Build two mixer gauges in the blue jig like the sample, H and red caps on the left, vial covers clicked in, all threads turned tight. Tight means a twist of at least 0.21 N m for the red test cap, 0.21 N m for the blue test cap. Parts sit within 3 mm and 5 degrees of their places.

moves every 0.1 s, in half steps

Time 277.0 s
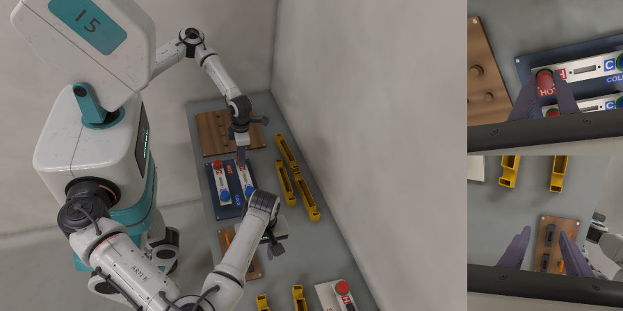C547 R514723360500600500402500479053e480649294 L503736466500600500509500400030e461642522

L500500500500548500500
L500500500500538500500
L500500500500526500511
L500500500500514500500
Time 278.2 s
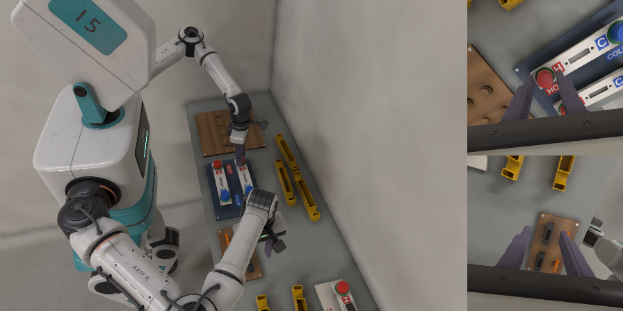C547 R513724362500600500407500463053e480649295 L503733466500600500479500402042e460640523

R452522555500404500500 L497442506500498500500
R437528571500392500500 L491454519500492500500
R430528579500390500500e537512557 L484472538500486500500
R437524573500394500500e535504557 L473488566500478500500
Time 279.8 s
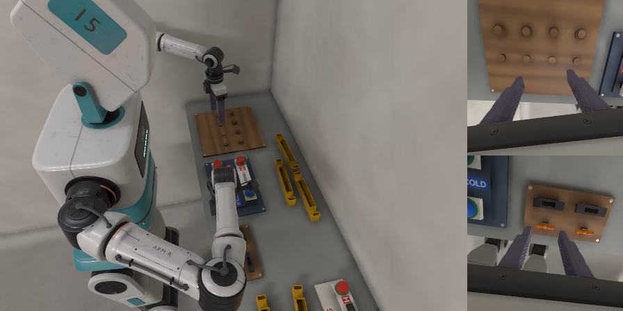C547 R491733387500600500521500402050e492653313 L480723519500600500539500408080e409647542

hold
R500508500
R500520500
R502534500
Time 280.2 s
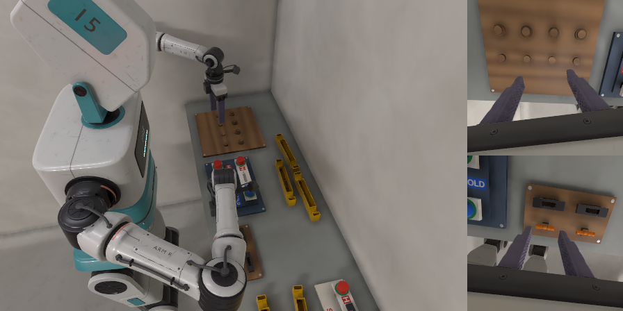C547 R491735387500600500521500402050e492654313 L480723519500600500539500408080e409647542

R500544500
R500538500
R500524500
R500514500
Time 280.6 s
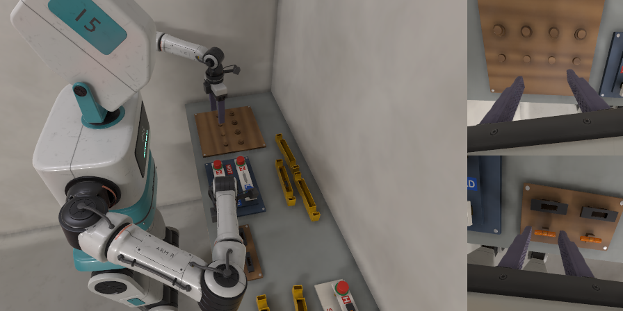C547 R491742387500600500521500402050e491658314 L480723519500600500539500408080e409647542

R500510500
hold
R500502500
R500502500500500500486
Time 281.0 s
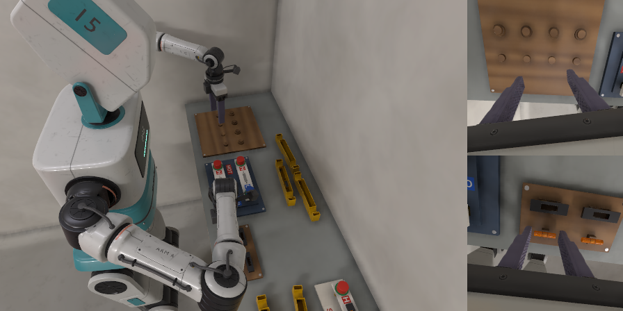C547 R491744387500600500521500402050e491659314 L480723519500600500539500408080e409647542

hold
hold
hold
hold
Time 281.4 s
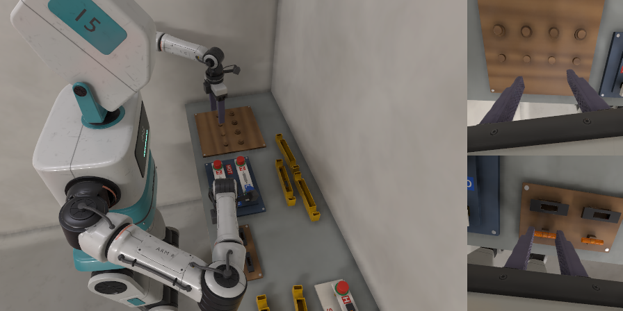C547 R491744387500600500521500402039e491659314 L480723519500600500539500408080e409647542

hold
R500498500500500500496
hold
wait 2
R500486500
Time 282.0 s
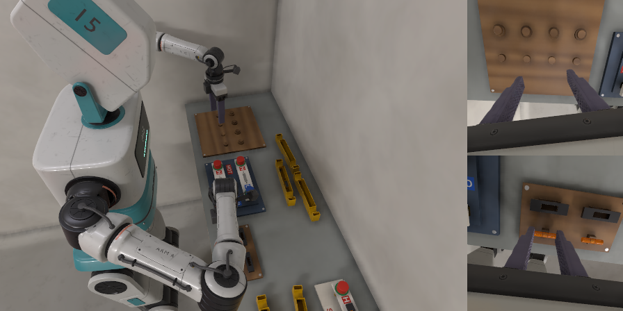C547 R491744387500600500521500402039e491659314 L480723519500600500539500408080e409647542

R502468502
R504446515
R509430534
R516436562
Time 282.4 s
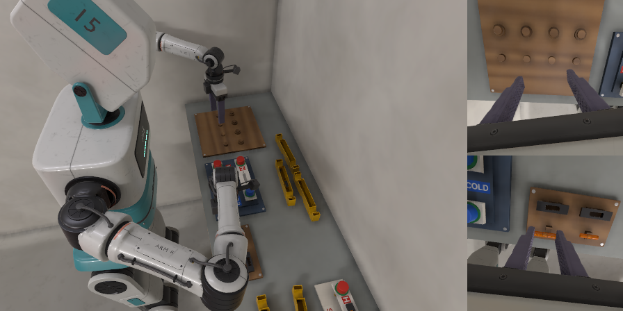C547 R492732391500600500521500402039e493654316 L480723519500600500539500408080e409647542

R522452587
R528472610
R532490625
R535498632
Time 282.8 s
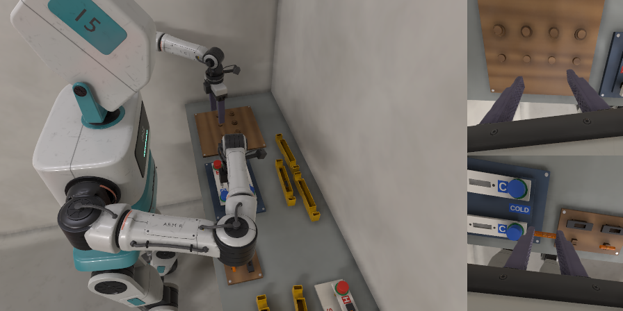C547 R498726414499600499521499402039e498651340 L480723519500600500539500408080e409647542

R535502630
R531514619
R527528602
R524540577
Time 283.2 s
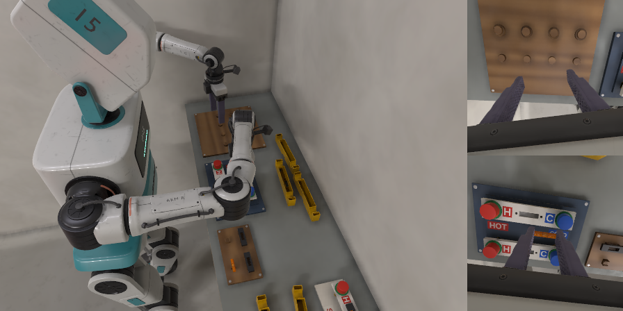C547 R504728440499600499521499402039e495654366 L480723519500600500539500408080e409647542

R517542554
R511534530
R506522511
hold
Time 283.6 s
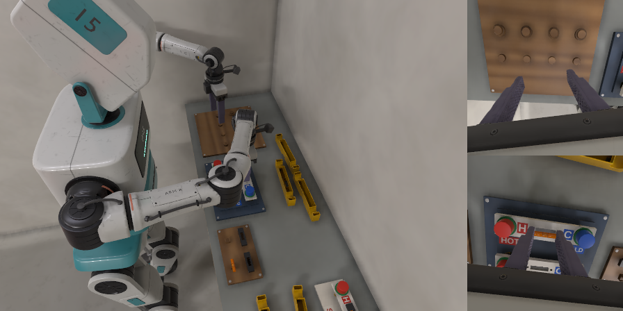C547 R507735448499600500521500402039e492658375 L480723519500600500539500408080e409647542

R502504498
hold
hold
L502500500
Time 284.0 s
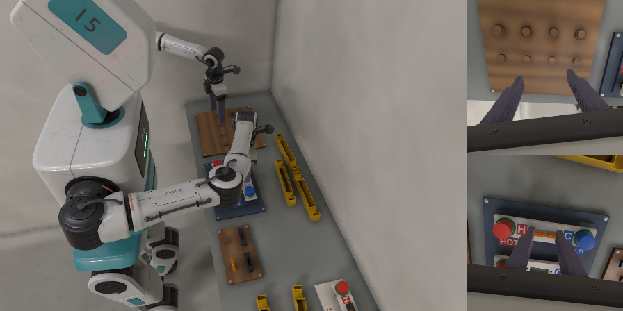C547 R507736448500600500521500402039e492658375 L480723519500600500539500408080e409647542

R501500496500502500500 L504500499 B500500502
R501500494 L507500495500502500500 B500500506
R503500492500502500500 L507500493 B500500511
R506500491 L509500493500504500500 B500500514
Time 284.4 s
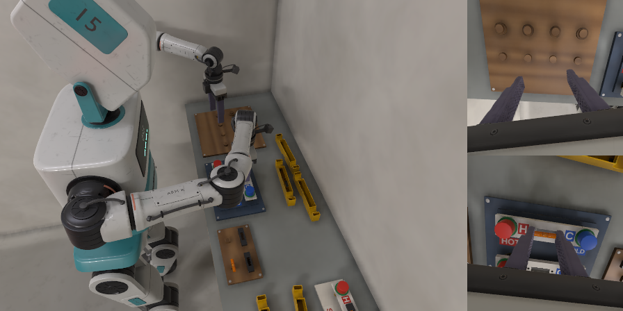C547 R506736449500600500522500402039e493658375 L479723519500600500540500409080e408646542

R506500489500504500500 L514500490500504500500 B500500517
R507500483500506500500 L520500487500504500500 B500500519
R510500479500506500500 L523500486500506500500 B500500520
R510500475500506500500 L525500482500506500500 B500500520
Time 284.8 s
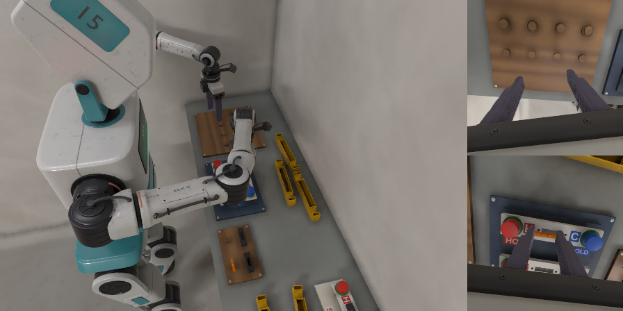C547 R505736451500600500523500403039e496658377 L476723521500600500542500409080e405645542

R510500475500506500500 L528500480500506500500e533486497 B500500519
R510500475500506500500 L529500483500508500500e533480497 B500500517
R510500475500508500500 L529498485500508500500e533486497 B500500514
R510500477 L525500484500506500500 B500500510
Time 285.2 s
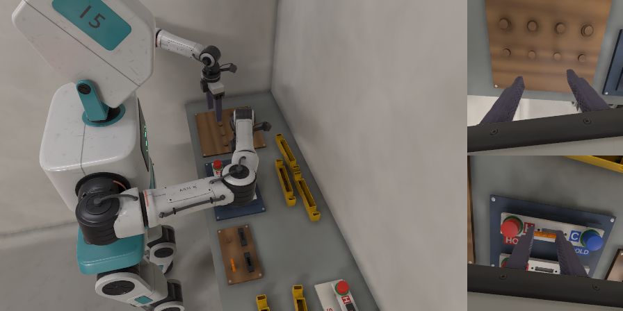C547 R506736451500600500523500403039e500658376 L477722521500600500541500409080e406642542

R509500481500504500500 L521500485500504500500 B500500506
R507500485498504500500 L518500489500504498500
R504500488498504500500 L514500490
R503500492 L509500493500502500500
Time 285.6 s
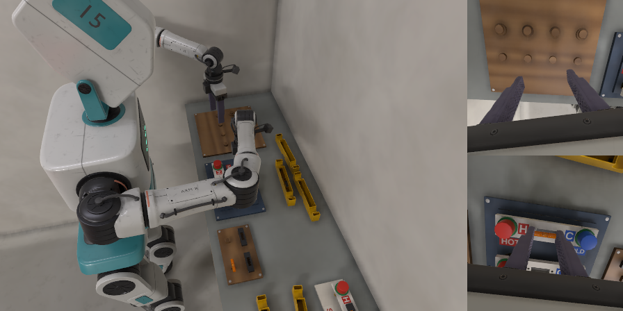C547 R507736448500600500521499402039e501657375 L480723519500600500540500408080e409641542

R503500494
L502500498
hold
hold
L500500500
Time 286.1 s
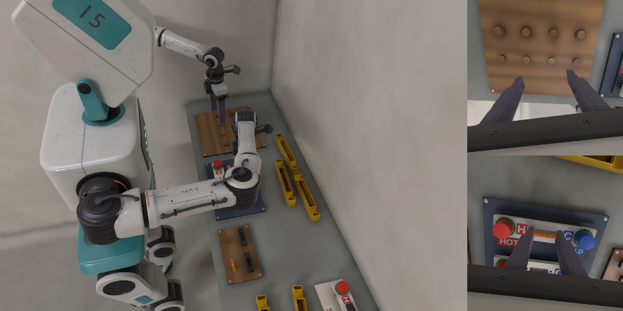C547 R507736448500600500521499402039e501657374 L480723519500600500539500408080e410641542

R500500500496500499500
R500502498488502498500
R498504498488502498500
R498506500492500499500
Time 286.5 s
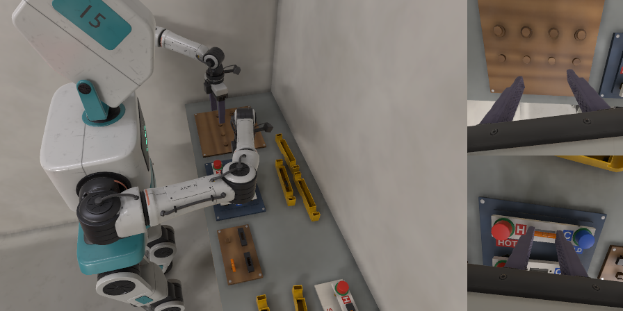C547 R507736448501600493520493402039e500657378 L480723519500600500540500408080e410641542

R500506502
R499504504498500500500
R499502504502500500500
R500502502508500501500
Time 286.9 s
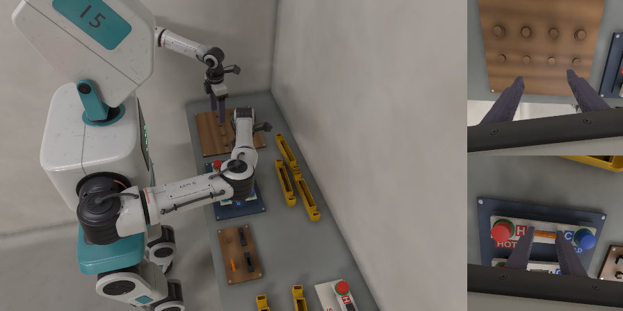C547 R507737448501600492520492402039e499657380 L480723519500600500539500408080e410641542

R500502500512500502500
R500504500512500502510
R500504500508500501500
hold
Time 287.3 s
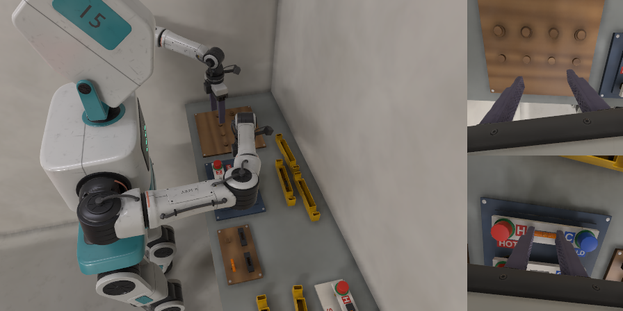C547 R507738448500600500520500402039e501658374 L480723519500600500540500408080e410641542

hold
hold
hold
hold
hold
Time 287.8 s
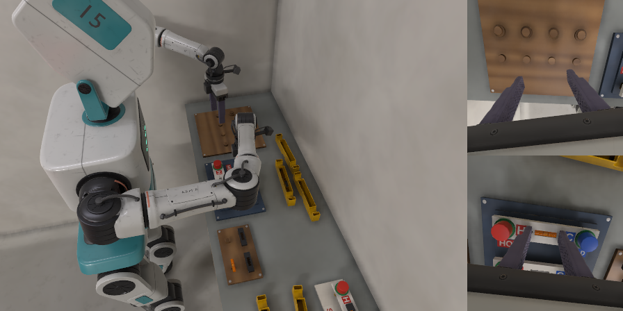C547 R507738448500600500520500402049e501658374 L480723519500600500540500408080e410641542

R500486498500500500482
R501470494500504500500
R499456480500520500500
R497452459500538500500
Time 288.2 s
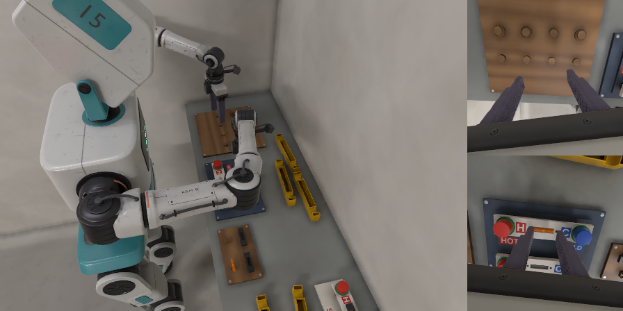C547 R507732446500600500514500401032e503655371 L480723519500600500540500408080e410641542

R496464428500560502500
R494482404500578502500
R493494383500588502500
R491500371500590502500
